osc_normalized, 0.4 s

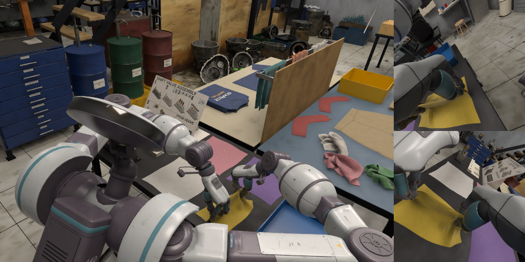R 631 -202 62, 1 0 -100, 21 98 0, 0, tips 22 47 153, 31 64 155, 6 60 153. L 466 -164 59, -1 0 -100, 21 98 0, 0, tips 19 -48 154, 30 -61 154, 3 -60 154. Base. Camera -274 -463 941, 74 40 -53, 50 -86 5

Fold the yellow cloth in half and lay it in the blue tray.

[0.002, 0.000, 0.093, 0.000, 0.000, 0.000, 1.00, 0.000, 0.000, 0.000, 0.000, 0.000, 0.000, 0.000, 0.000, 0.000, 0.005, -0.005, 0.122, 0.000, 0.000, 0.000, 1.00, 0.000, 0.000, 0.000, 0.000, 0.000, 0.000, 0.000, 0.000, 0.000, 0.000, 0.000, 0.000]
